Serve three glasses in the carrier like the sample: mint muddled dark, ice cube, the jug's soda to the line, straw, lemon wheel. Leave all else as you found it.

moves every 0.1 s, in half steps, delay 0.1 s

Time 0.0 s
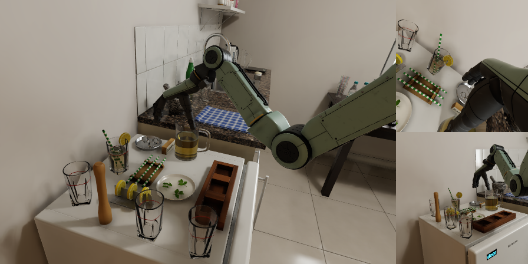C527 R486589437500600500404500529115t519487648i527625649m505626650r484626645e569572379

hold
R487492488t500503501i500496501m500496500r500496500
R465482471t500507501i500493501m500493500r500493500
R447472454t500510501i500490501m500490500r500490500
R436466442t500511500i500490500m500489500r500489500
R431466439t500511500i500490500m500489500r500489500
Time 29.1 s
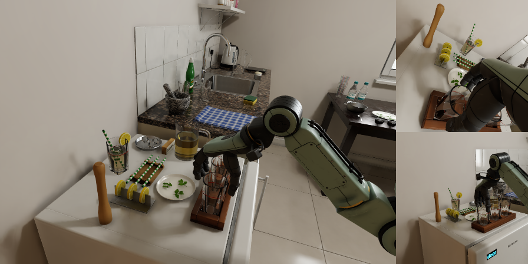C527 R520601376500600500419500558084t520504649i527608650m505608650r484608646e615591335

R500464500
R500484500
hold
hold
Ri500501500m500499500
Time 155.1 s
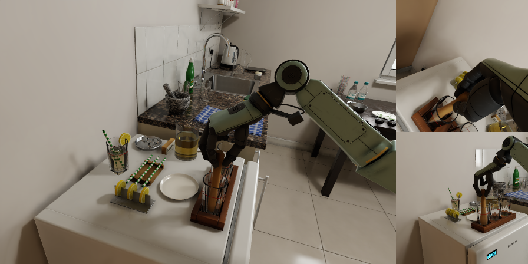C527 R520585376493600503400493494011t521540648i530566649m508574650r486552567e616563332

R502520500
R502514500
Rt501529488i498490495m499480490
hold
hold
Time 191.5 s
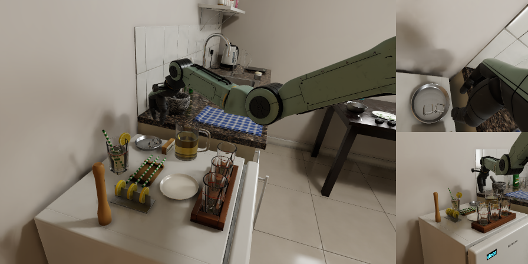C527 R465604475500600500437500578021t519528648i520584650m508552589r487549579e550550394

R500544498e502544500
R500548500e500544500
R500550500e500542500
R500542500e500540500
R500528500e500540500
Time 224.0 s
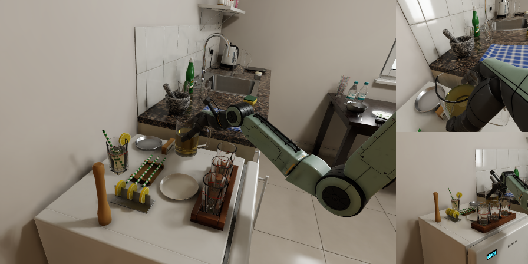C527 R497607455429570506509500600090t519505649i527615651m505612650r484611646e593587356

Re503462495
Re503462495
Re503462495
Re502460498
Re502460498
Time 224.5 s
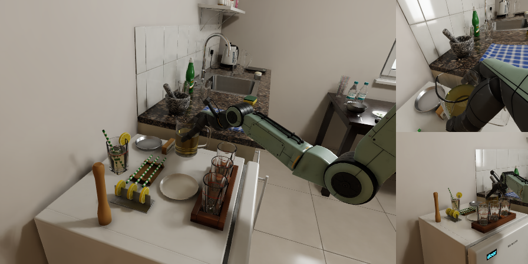C527 R497607454429570506509501600090t519505649i527615651m505612650r484611646e594576355

Re500460498
Re500460500
Re500462500
Re500470500
Re500476500
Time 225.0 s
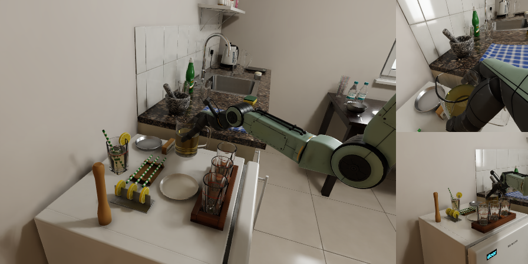C527 R497607454429570506509500600090t519505649i527615651m505612650r484611646e594565355

R502492500e500482500
Re498486500
hold
hold
hold
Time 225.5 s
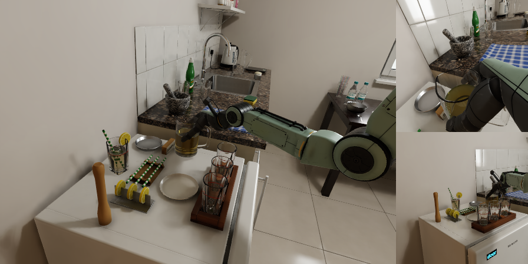C527 R497607455429571506509500600090t519505649i527615651m505612650r484611646e594560356

hold
R503490487501486494500
R505488476500472490500
R506486472500464490500
R506484470500460490500
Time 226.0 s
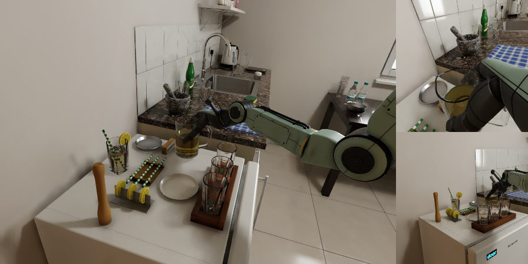C527 R498606451433574497495500600090t520505649i527615651m505612650r484611646e595561356

R503484469499458488500
R503484469501458487500
R503484469501458487500
R503484469501458487500t503537496i501489502m499487500
R503484469502458489500
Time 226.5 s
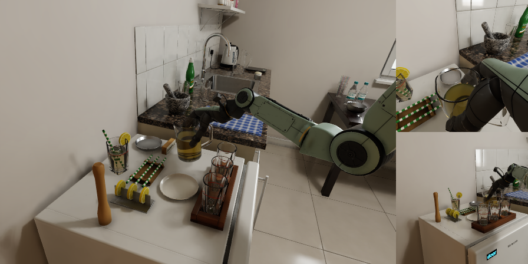C527 R499604441447581473457502590090t520505649i527615651m505612650r484611646e595560359

R503486467502458489500
R503486467504458489500
R503486467506458489500
R502488465506458490500
R501484465506458490500
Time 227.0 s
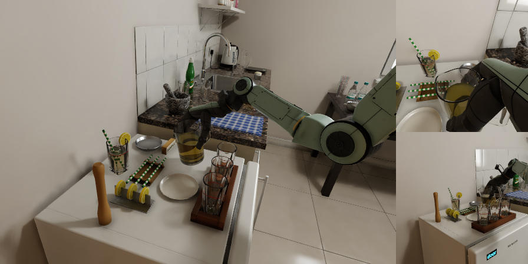C527 R500602431469586460426505567090t519505649i527615651m504612650r484611646e591558365

R502484465508460490500
R503486467508460492500
R502488465509458494500
R501486465509458494500
R502484465511460494500
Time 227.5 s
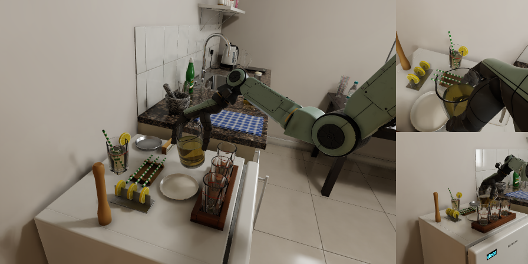C527 R501600422492591459406506533090t519505649i527615651m504612650r484611646e587555369

R502486465511460495500
R502486463512458497500
R502486463512458497500
R502486465512460497500
R504486464512460497500
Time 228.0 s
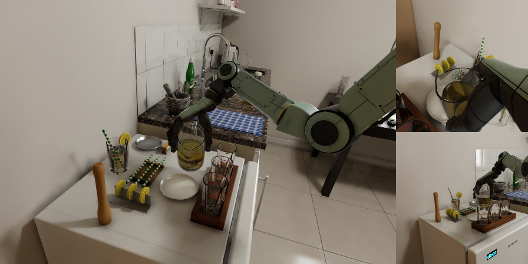C527 R503598412509595470400508495090t520505649i527615651m504612650r484611646e583554370

R504486462512458499500
R504484462511458502500
R504484464511460502500
R504486464511460504500
R504488462511460504500
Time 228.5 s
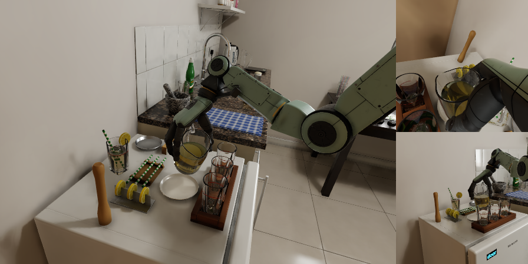C527 R504596403518597485410510457090t520505649i527615651m505612650r484611646e579553369

R504486462511460504500
R506486464510458506500t501537496m500487500
R507486466510458506500
R505488466510462506500
R505488468509466504500
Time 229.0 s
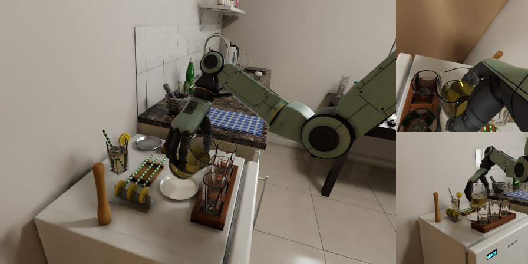C527 R505594393515599502433512426090t520505649i527615651m505612650r484611646e577554365

R504490479507478503500
hold
hold
R502492502500500502500
hold
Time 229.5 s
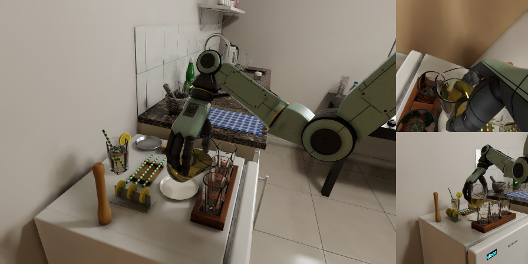C527 R506594390514599507443513419090t520505649i527615651m505612650r484611646e577554363

hold
R500494498
hold
hold
R502494500501500504500
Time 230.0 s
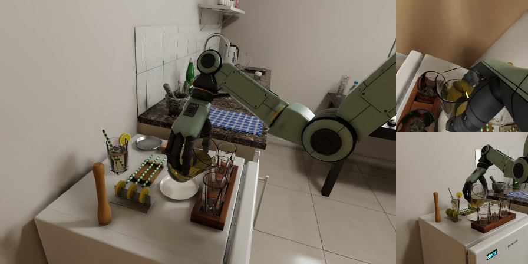C527 R506594390513599507444513418090t520505649i527615651m505612650r484611646e577554363

hold
hold
hold
hold
hold
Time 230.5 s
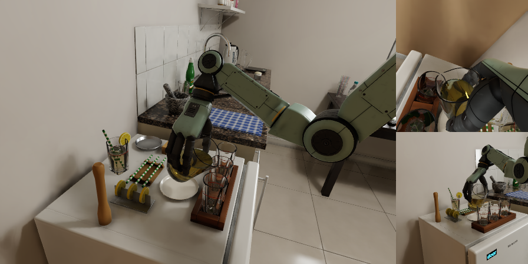C527 R506594390512599507443513418090t520505649i527615651m505612650r484611646e577555363

R500492500
hold
hold
hold
hold
